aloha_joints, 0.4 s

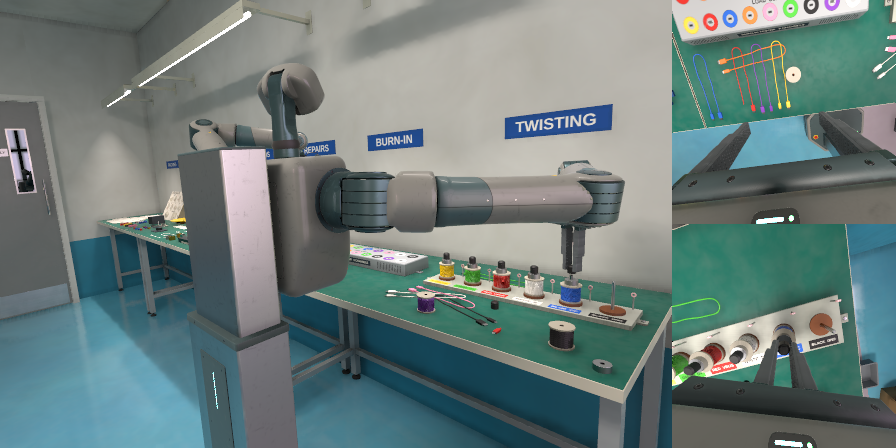R joints 86 47 -80 73 -95 95 -130, 707 -412 124, 0 0 -100, -41 -91 0, 20. L joints -9 119 16 120 117 -81 34, 430 447 283, 0 0 -100, 0 -100 0, 128. Torso joints 660. Base. Camera -482 -752 456, 66 73 -16, 73 -68 -6
[-0.150, 2.069, 0.277, 2.098, 2.050, -1.411, 0.598, 1.00, 1.493, 0.814, -1.398, 1.275, -1.660, 1.663, -2.267, 0.16, 0.660, 0.000, 0.000, 0.000]

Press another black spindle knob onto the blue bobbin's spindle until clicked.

[-0.151, 2.069, 0.277, 2.098, 2.050, -1.411, 0.598, 1.00, 1.457, 0.812, -1.405, 1.272, -1.674, 1.625, -2.268, 0.01, 0.660, 0.000, 0.000, -0.001]
